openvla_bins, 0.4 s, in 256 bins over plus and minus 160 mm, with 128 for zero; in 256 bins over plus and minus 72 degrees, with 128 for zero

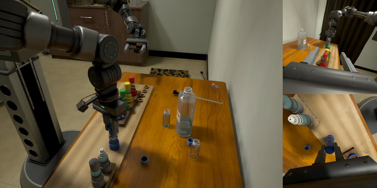R -100 118 714, 2 84 54, -77 -34 55, 25. L -37 -212 1033, -14 55 -82, -99 -7 12, 70. Base. Camera 590, -2 -84 -55

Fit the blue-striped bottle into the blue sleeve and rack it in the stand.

128 133 131 128 128 128 24 128 128 128 128 128 128 163 128 128 128
